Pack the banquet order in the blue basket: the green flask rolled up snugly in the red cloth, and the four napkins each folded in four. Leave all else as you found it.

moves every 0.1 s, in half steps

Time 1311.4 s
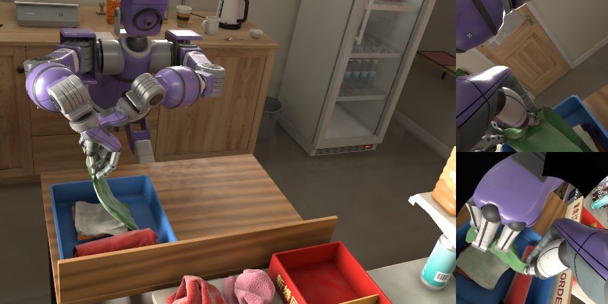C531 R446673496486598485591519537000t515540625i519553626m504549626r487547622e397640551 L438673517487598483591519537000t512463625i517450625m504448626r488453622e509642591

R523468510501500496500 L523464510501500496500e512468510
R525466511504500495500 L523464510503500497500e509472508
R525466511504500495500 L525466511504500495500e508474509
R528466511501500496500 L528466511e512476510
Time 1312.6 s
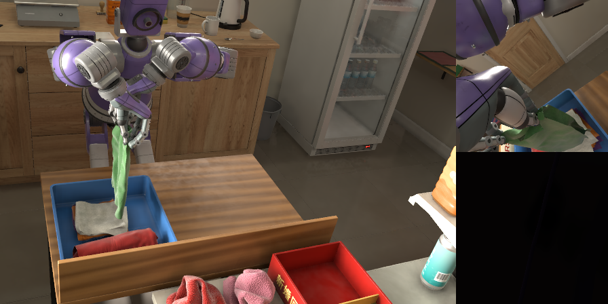C531 R464652504494599488592510537000t515540625i519553626m504549626r487547622e412629555 L456652525495599487592509537000t512463625i517450625m504448626r488453622e518629598

R533472520501500496500 L534472522501500496500
R533470523 L533472523501500496500e521478521
R533472526503500497500 L533472526
R532478528 L532476528503500497500
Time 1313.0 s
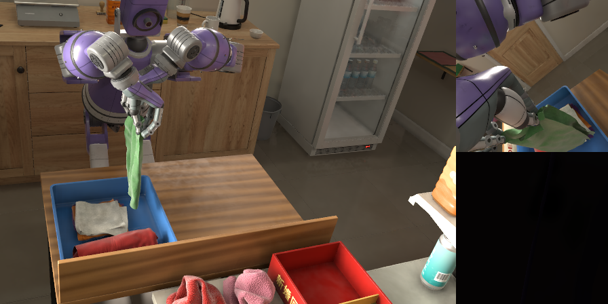C531 R471646509497599489592507537000t515540625i519553626m504549626r487547622e416626557 L463646530497599487592507537000t512463625i517450625m504448626r488453622e522626601

R530482529501500496500 L530482529
R529490531 L529492531501500496500
R528498532e480500493 L528498532
R529500533501500498500 L529498533501500498500
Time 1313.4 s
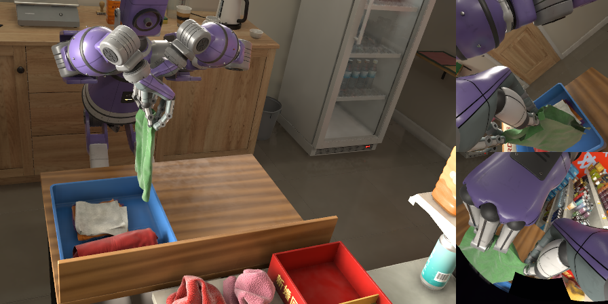C531 R477644515498599490593505537000t515540625i519553626m504549626r487547622e414626557 L469644537500599488593505538000t512463625i517450625m504448626r488453622e529625606

R529500536501500496500 L529500536501500498500
R528502538 L528502538503500497500
R525500538 L525500538
R522500535503500497500 L524500537e530498529
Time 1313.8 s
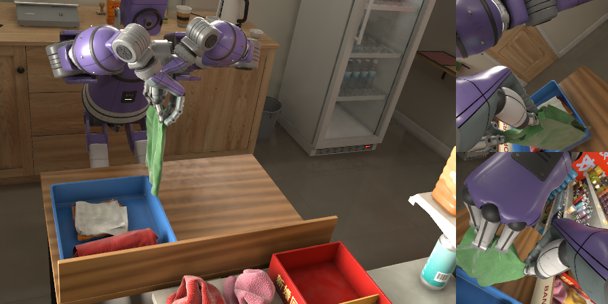C531 R483644523500600490593504537000t515540625i519553626m504549626r487547622e411627556 L475644544501599489593503538000t512463625i517450625m504448626r488453622e536625611

R521502534 L521502534501500498500e528496529
R516504530 L518502531
R512506529501500498500 L512506529503500497500
R509512526 L510512528
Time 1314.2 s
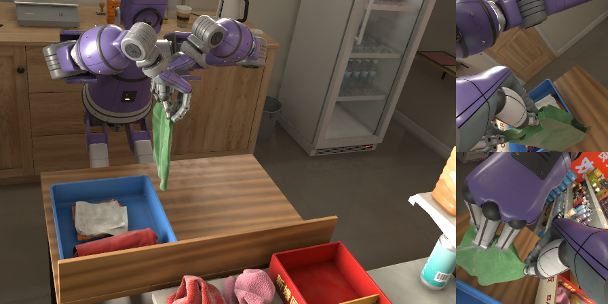C531 R487645530501600491593502537000t515540625i519553626m504549626r487547622e409628555 L479644551502599490593502538000t512463625i517450625m504448626r488453622e541625617

R507518525 L507518525
R509524523501500498500 L509524523
R507530522 L506530521501502498500
R504532520500500497500e480514493 L506532518
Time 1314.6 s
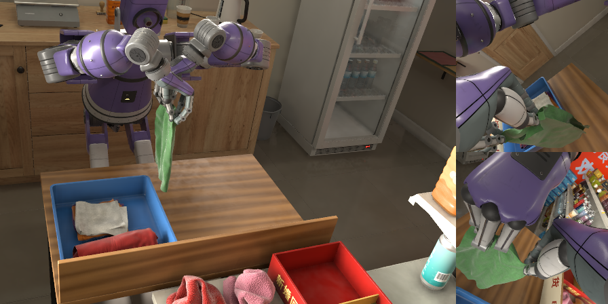C531 R489650535502600492593501537000t515540625i519553626m504549626r487547622e405632554 L480649556503599490593501537000t512463625i517450625m504448626r488453622e545628620

R503530515e481514494 L503530515
R501528511501500498500e485512495 L502528513
R502526507 L499526507
R499526504 L499526504
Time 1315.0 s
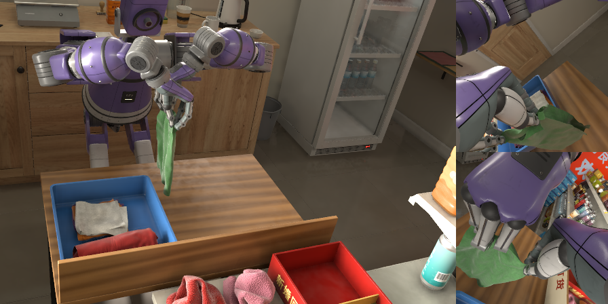C531 R489655537503600492593500537000t515540625i519553626m504549626r487547622e402634553 L481655559503599490593500537000t512463625i517450625m504448626r488453622e548631622

R499524504 L500524503e506502508
R497522503 L500524503e505500507
R500524503 L500522503e506506505
R502524501 L500522503e507512504
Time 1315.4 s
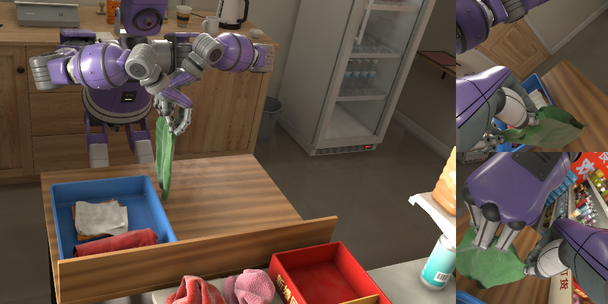C531 R489660538503600492593500537000t515540625i519553626m504549626r487547622e400637552 L481660559504599490593500537000t512463625i517450625m504448626r488453622e549632623

R506522502 L505522504
R509520505 L509520505
R515520507 L513520506
R519518509 L519518509
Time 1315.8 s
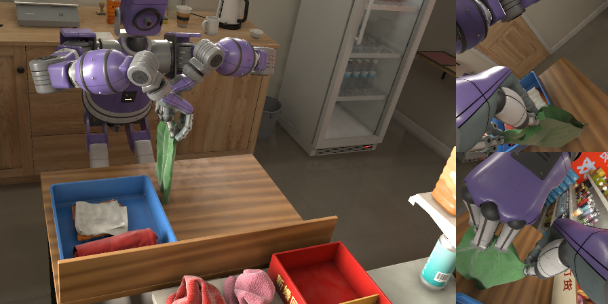C531 R491665539503600492593500537000t515540625i519553626m504549626r487547622e401639551 L482664560504599490593500537000t512463625i517450625m504448626r488453622e551634625

R523518510 L523518510
R525518511 L525518511
R524518513 L525516511
R525516511 L525516511
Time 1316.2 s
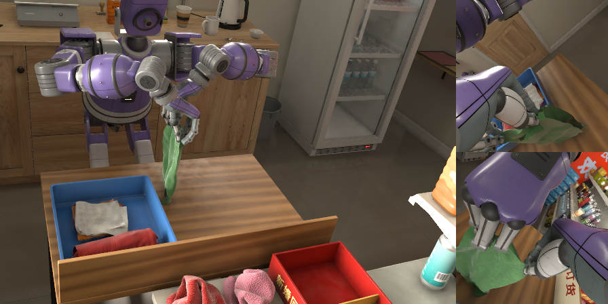C531 R495668541503600492593500537000t515540625i519553626m504549626r487547622e404640551 L487668562503599490593500537000t512463625i517450625m504448626r488453622e554637629

R526516512 L525516511
R528514511 L526516512
R528516514 L529516512
R529516512 L531516513
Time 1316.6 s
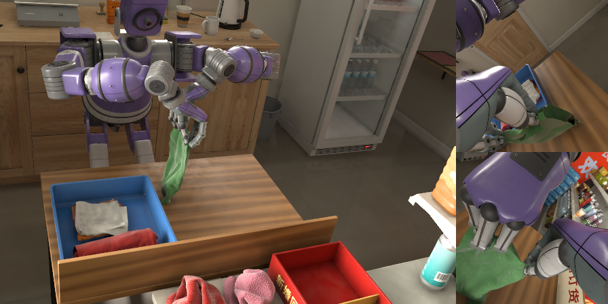C531 R501672544503600492593500537000t515540625i519553626m504549626r487547622e409642552 L493672565503599490593500537000t512463625i517450625m504448626r488453622e557640633

R531518513e523500504 L531518513
R532520515 L532518515e512504529
R532520515 L534520516e514506533
R535520515 L535518515
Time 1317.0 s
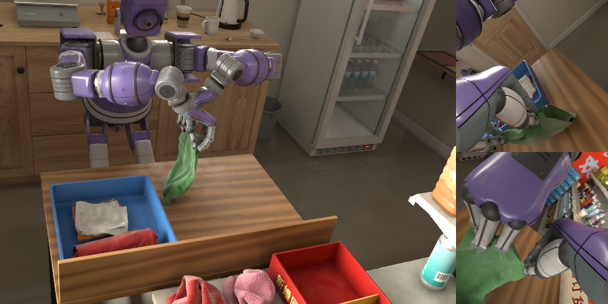C531 R507676547503600492593500537000t515540625i519553626m504549626r487547622e414642552 L499675568503599490593500537000t512463625i517450625m504448626r488453622e560642639

R537522516 L535524515
R535524515 L535524515
R534524513 L535524515
R535526515 L535526515
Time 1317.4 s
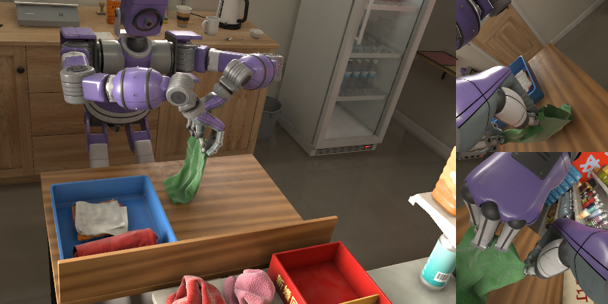C531 R515680550503600492593500537000t515540625i519553626m504549626r487547622e420644554 L507680571503599490593501537000t512463625i517450625m504448626r488453622e562646645

R537528516 L537528516
R537530516 L535530515
R535530515 L535532515
R532532515 L534532513500498497500
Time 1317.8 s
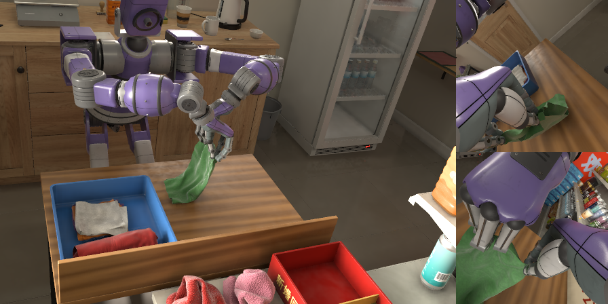C531 R522686553503600492593500537000t515540625i519553626m504549626r487547622e427647556 L514686574503599490593501537000t512463625i517450625m504448626r488453622e564650651

R531532513e528508511 L532532515
R531534513 L531534513500500500500
R529534512 L529534512
R526536512 L526534512
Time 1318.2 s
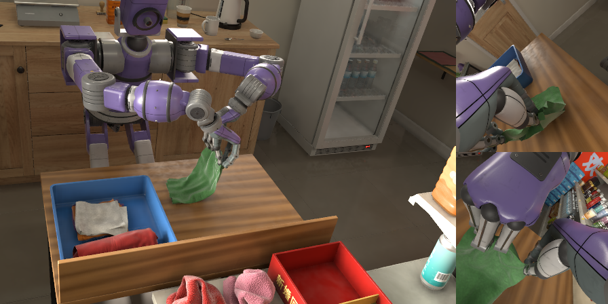C531 R528693555503600492593500537000t515540625i519553626m504549626r487547622e433650558 L520693577504599490593500537000t512463625i517450625m504448626r488453622e565652656

R518522507 L518522507
hold
hold
hold
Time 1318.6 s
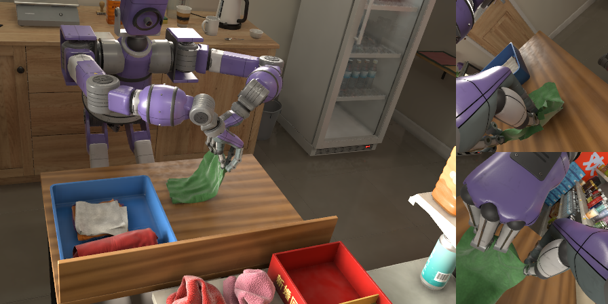C531 R531696556503600492593500537000t515540625i519553626m504549626r487547622e435652559 L523696577504599490593500538000t512463625i517450625m504448626r488453622e565653658

hold
R512516505 L512516505
R521532510 L521532510
R526542512 L526542512
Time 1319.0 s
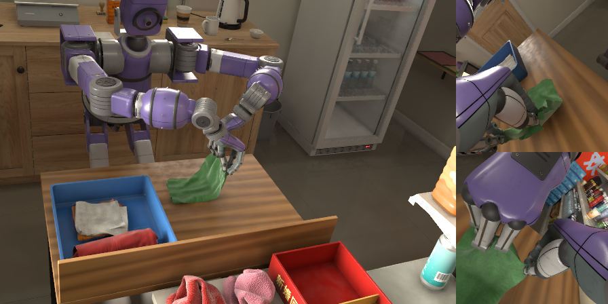C531 R533700558503600492593500537000t515540625i519553626m504549626r487547622e437654560 L525700579504599490593500537000t512463625i517450625m504448626r488453622e565655660

R526538509 L525540511
R522538508 L523538510
R521538510 L522538508
R522538508 L519538509
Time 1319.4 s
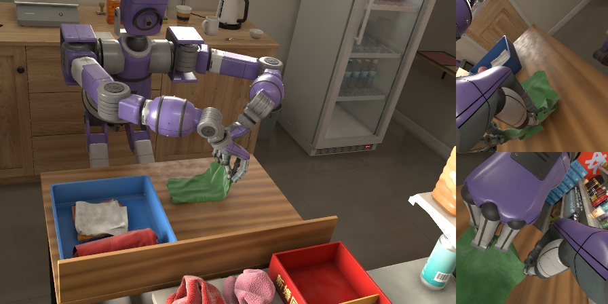C531 R538708560503600492593500537000t515540625i519553626m504549626r487547622e442658563 L530708581504599490593500537000t512463625i517450625m504448626r488453622e565657663

R520536507 L519538509e501500508
R518534507e519514514 L518536507e501502508
R515536507 L518532507
R516530506 L515532505
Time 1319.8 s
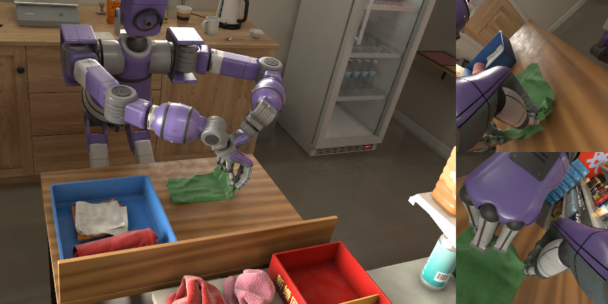C531 R542715561503600492593500537000t515540625i519553626m504549626r487547622e446662566 L534715582504599490593500538000t512463625i517450625m504448626r488453622e565658665

R512530505 L513530503
R510528504 L510528504
R507526504 L509524505
R507522504 L507522504
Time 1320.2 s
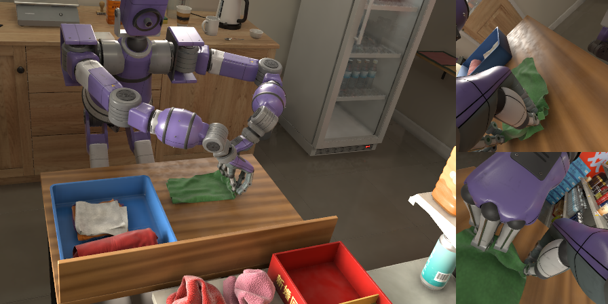C531 R543720562503600492593500537000t515540625i519553626m504549626r487547622e449665569 L535720583504599490593500537000t512463625i517450625m504448626r488453622e565660665

R506520502 L506520502
R504512501
L500504500
R500500500
hold
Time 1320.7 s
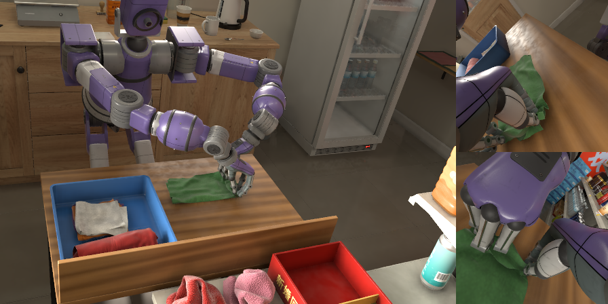C531 R544723562503600492593500537000t515540625i519553626m504549626r487547622e450667571 L536723583504599490593500538000t512463625i517450625m504448626r488453622e565661665

Rm500493496r500501500 Lt505474490m500508496
Rt502514494i501493497m500500498r500507501 L502500501t505483494i503507498m500501498r499494501
R502500501t501496498i502508500m500512499r499516501 Lt504501498i503493500m500489499r499485501
R504500501t500483499i501517500m501518500r500523500 L504500501t503514499i502481500m501484499r499478500
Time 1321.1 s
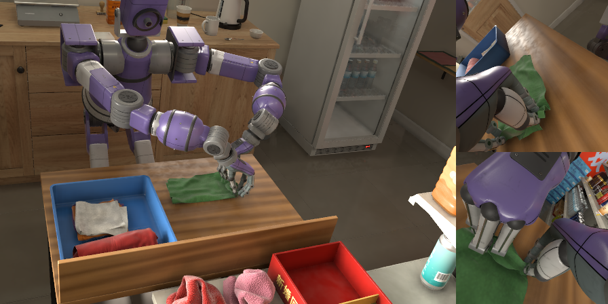C531 R545723562503600492593500537001t516539624i521556626m504556625r487558623e450667571 L536723583504599490593500537003t514463624i520446626m504442625r487443623e565661665

R506500502t500480500i500519499m500521500r500518500 L506500502t502518500i501479500m500484500r500484499
R507500504m500513500r501511499 L507500504i501484499m500488500r501490499
R509498505t500494500i500505499 L509498505t500506500i501494500r501495500
R510498504i500501500 L510498504t500501500m500498500
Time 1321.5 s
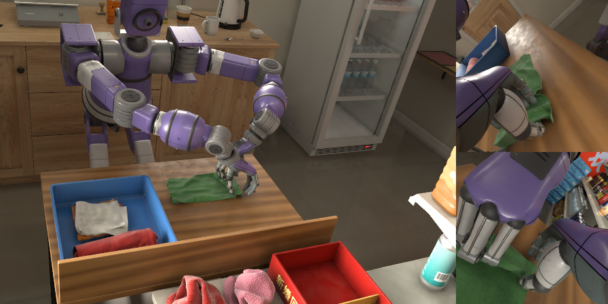C531 R546723563503600492593500537036t515521624i521572625m504572625r487573622e452667572 L538723584504599490593500538037t515479625i521427625m504427625r487428622e565661666

R510498504 L510500504r500498500
R509500505 L509500502
R509500505 L509498502
R509498502 L509498502
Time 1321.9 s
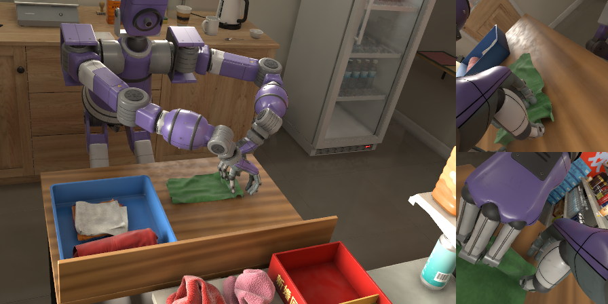C531 R548723564503600492593500537036t515521624i521572625m504572625r488573622e454667574 L540722585504599490593500538037t515479625i521427626m504428625r487427622e565660667

R509498502 L507500504
L505500504
R502500501
hold
hold
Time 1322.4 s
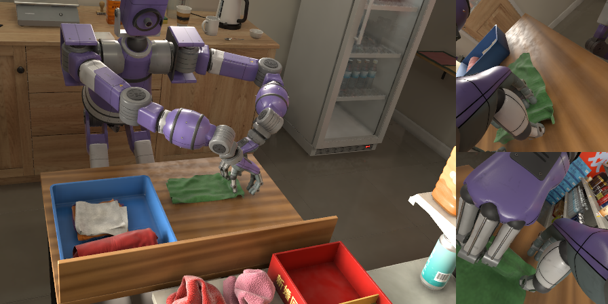C531 R549722564503600492593500537036t515521624i521572625m504572625r487573622e456667576 L541722585504599490593500538037t515479625i521427626m504428625r487427622e565660667

hold
R498472499t500505500i500495500m500495500r500495500 L500472500t500494500i500506500m500504501r500505500
R494448498500502500500 L500448500500498500500
R488446495501512498500t500505500i500495500m500495500r500495500e471462467 L500448500499488502500m500505500r500505500
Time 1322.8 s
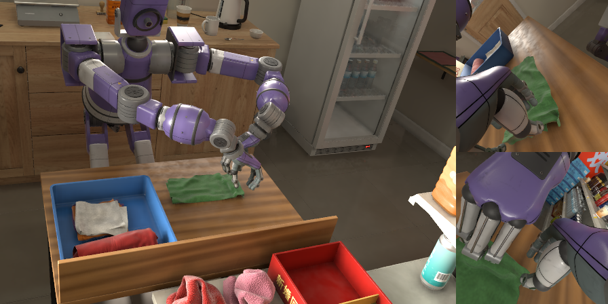C531 R548716564503600492593500536028t515525624i521568625m504568625r488569622e454664574 L541716585504599490592500539027t515474625i521433626m504431626r487431622e565659668

R481462494503524497500t500501500i500499500m500499500r500495500 L500468503500478503500t500495499i500504499m500502499
R470474495504532495500t500507498i500496499m500498499r500494500 L500480503500472503500t500499500i500501500m500502500
R459478496502536494500t499500500i500499500m500499500r500501500e435474446 L500484506502470504500m500501500
R450480496502536494500t500506499i500496499m500498500r500502500e431478451 L499486507502470504500i500499500
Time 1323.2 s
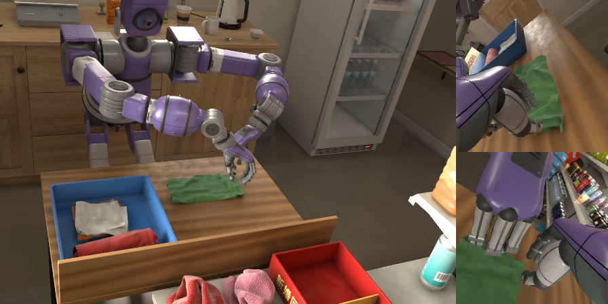C531 R541710563505600492599496514022t515528624i521565625m504566625r487565622e443657564 L541711586503600491583502556024t515472625i521434626m504433625r487433622e565657673

R444482497504536495500t500498501i500501500m500500501 L501488508499470504500
R440484499505534494500 L499490510499470504500
R436486497505536494500i500502501m500501500 L501490511500468503500
R436492500504536495500 L498494511502470504500
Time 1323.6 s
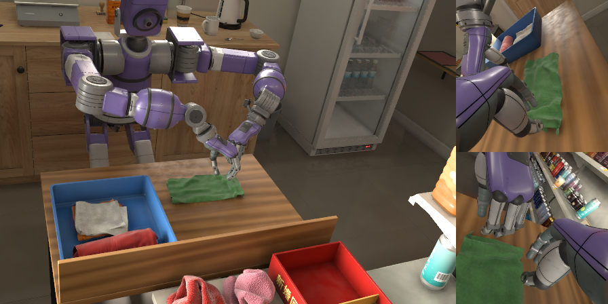C531 R529707562508599493599491489023t515527624i521566625m504566625r487566622e429652556 L541709588503600492568504573024t515473625i521434625m504434625r487433622e564657680

R438494502504534495500 L498496509502470504500
R439496503504536495500 L498498509500468506500
R444498504504536498500 L498500509500468503500
R445502508504536498500 L498502509500466503500
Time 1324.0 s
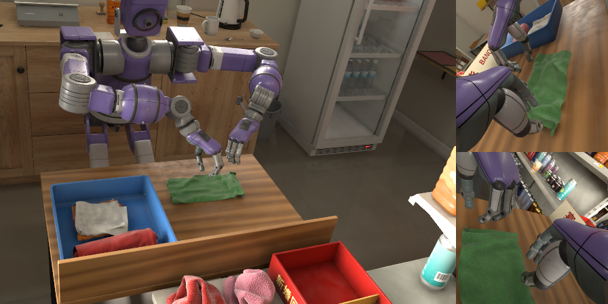C531 R517706563509599493593489464024t515527624i521566626m504566625r487566622e419650553 L540709590502600493549505587024t515473625i521434625m504434625r487433622e563656685

R445504511504534498500e471498494 L496502507502466504500
R444506512504534498500 L496504507502466504500
R442508515504536498500 L498506506502464504500
R443514520506536500500 L498508506502464504500
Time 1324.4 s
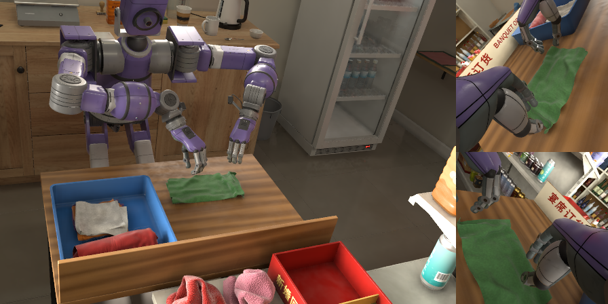C531 R505708566509599494580489442024t515527624i521566626m504566625r487566622e412651551 L540710591500600494526505596024t515473625i521434625m504434625r487433622e562655689

R443514522506536500500 L496508507502464504500
R442516524504536498500 L496510507503464505500
R438518526504536498500e493512499 L495512506503464505500
R438522528504534498500e496514499 L495516506502464504500
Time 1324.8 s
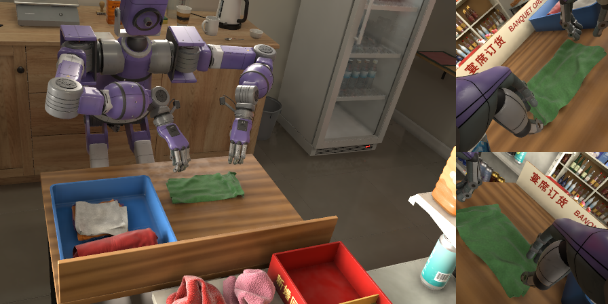C531 R492711571510599495563490423024t515527624i521566626m504566625r487566622e409655551 L539712593498600496501504600024t515473625i521434625m504434625r487433622e561656690

R442522527504532498500 L495516506502466504500
R463516518503520500500 L496510505500478503500
R485508508502510501500
hold
